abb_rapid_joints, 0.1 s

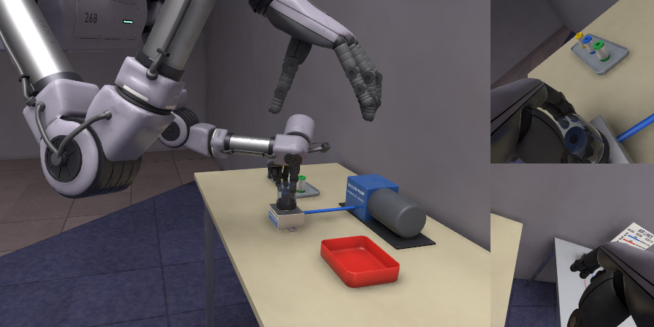R joints 31 14 122 -164 115 -172, 505 -196 1280, 0 0 -100, 100 0 0, 96, tips 15 -12 123, 26 105 124, 5 106 125, -16 106 122, -40 102 103. L joints 6 0 82 -33 -107 117, 377 374 951, 0 0 -100, 51 -86 0, 50, tips 15 -13 124, 23 -78 126, 5 -79 126, -12 -43 56, -28 -40 51. Torso joints 667. Base. Camera 548 -719 1354, -25 93 -28, 96 26 1
T_ROB_R: MoveAbsJ [31.4,14.3,121.9,-163.9,115.2,-171.6], vmax, fine, tool0;
T_ROB_R: g_MoveTo 96.0;
T_ROB_R: Set_thumb [15.0,-12.0,123.1];
T_ROB_R: Set_index [25.9,105.4,124.4];
T_ROB_R: Set_middle [5.0,106.3,125.3];
T_ROB_R: Set_ring [-16.1,106.2,121.7];
T_ROB_R: Set_little [-39.7,102.0,103.2];
T_ROB_L: MoveAbsJ [6.3,0.1,82.1,-32.7,-106.7,116.5], vmax, fine, tool0;
T_ROB_L: g_MoveTo 50.3;
T_ROB_L: Set_thumb [15.0,-13.4,124.4];
T_ROB_L: Set_index [23.3,-78.3,125.6];
T_ROB_L: Set_middle [5.0,-79.0,125.8];
T_ROB_L: Set_ring [-11.8,-42.7,55.5];
T_ROB_L: Set_little [-27.7,-40.0,51.0];
Set_torso [667.0];
Set_base [0.0,0.0,0.0];

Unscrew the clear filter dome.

T_ROB_R: MoveAbsJ [31.4,14.3,121.9,-163.9,115.2,-171.5], vmax, fine, tool0;
T_ROB_L: MoveAbsJ [7.7,0.5,80.7,-30.8,-109.3,120.7], vmax, fine, tool0;
T_ROB_L: g_MoveTo 50.9;
T_ROB_L: Set_thumb [15.9,-14.0,124.3];
T_ROB_L: Set_index [23.3,-79.2,125.3];
T_ROB_L: Set_middle [5.0,-79.8,125.4];
T_ROB_L: Set_ring [-11.6,-42.4,55.9];
T_ROB_L: Set_little [-27.5,-40.1,50.9];
Set_base [-0.1,0.0,0.0];
